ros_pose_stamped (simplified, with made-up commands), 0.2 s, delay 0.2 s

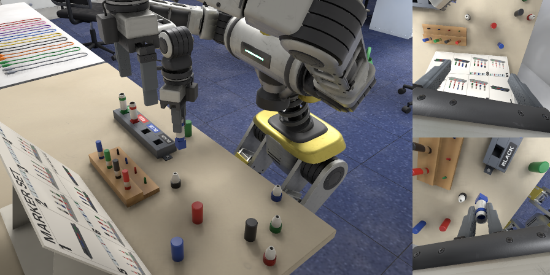R 310 -23 142, 1 1 -100, -71 -71 -1, 20. L 450 120 351, 0 0 -100, 0 100 0, 110. Base. Camera 609 628 601, -41 -71 -57, -87 50 1
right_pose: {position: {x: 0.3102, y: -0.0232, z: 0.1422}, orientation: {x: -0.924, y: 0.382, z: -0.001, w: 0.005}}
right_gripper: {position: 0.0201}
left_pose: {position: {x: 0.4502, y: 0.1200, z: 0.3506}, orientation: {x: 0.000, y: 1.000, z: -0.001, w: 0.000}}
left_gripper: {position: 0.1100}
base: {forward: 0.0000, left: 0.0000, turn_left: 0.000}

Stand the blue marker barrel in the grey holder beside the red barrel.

right_pose: {position: {x: 0.3280, y: -0.1216, z: 0.1395}, orientation: {x: -0.941, y: 0.340, z: 0.001, w: 0.000}}
right_gripper: {position: 0.0102}
left_pose: {position: {x: 0.4503, y: 0.1198, z: 0.3505}, orientation: {x: 0.000, y: 1.000, z: 0.000, w: 0.000}}
base: {forward: -0.0002, left: 0.0000, turn_left: 0.000}
